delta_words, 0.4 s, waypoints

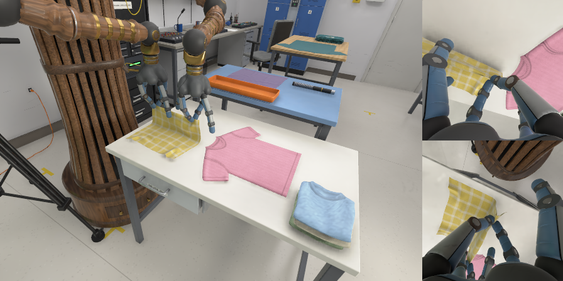R -222 422 873, 0 100 0, 76 0 65, 0, tips 0 -7 180, 116 0 177, -1 11 180, -116 0 177. L -45 422 772, 0 100 0, 76 0 64, 0, tips 0 6 179, 116 0 177, 0 -10 180, -116 0 177. Base. Camera 1231, 4 57 82, 100 -6 0

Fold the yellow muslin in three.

R right 15 down 25 away 26 tipaway 0 open 1t500530480i499500500m500460470r500500500 L right 15 down 25 away 25 tipaway 0t500474482i500500500m500539469r500500500 B500500500
